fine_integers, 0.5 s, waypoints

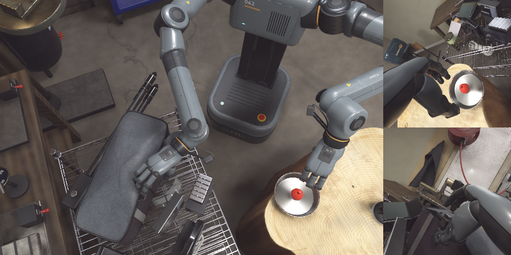R 829 -121 223, 64 -19 -74, 63 -43 65, 61, tips 17 8 124, 27 85 125, 6 85 125, -16 85 121. L 601 305 268, -7 14 -99, -99 12 8, 60, tips 17 -8 124, 27 -85 125, 6 -85 124, -16 -85 121. Camera 970 107 1219, -34 -18 -92, -40 92 -3
82911,-12068,22345,21946,12650,6709,6057,1687,803,12377,2701,8479,12485,560,8542,12465,-1600,8500,12081,60065,30537,26791,-20462,23150,2299,6005,1662,-824,12388,2700,-8456,12465,560,-8503,12441,-1602,-8530,12115

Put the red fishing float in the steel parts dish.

79283,-10773,29494,21952,12652,6684,6065,1688,746,12368,2682,8568,12479,560,8527,12474,-1594,8547,12053,60034,30521,26817,-20457,23146,2296,6003,1672,-761,12386,2697,-8474,12466,560,-8478,12445,-1606,-8560,12111
